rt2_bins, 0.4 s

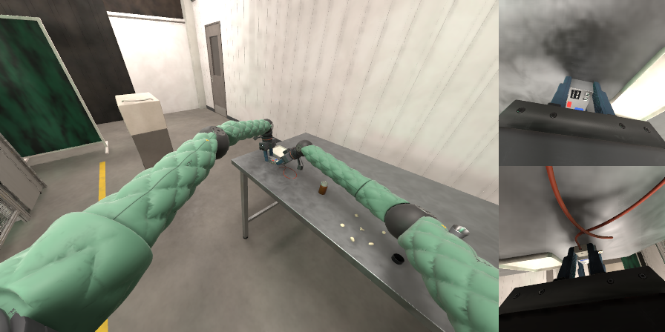R 1053 82 18, 34 59 -73, -87 50 0, 21. L 1086 155 17, -9 -16 -98, 87 -49 0, 39. Camera 155 24 576, 80 23 -55, 27 -96 0

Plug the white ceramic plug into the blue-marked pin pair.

0 128 127 128 128 128 129 173 129 128 128 127 129 128 127
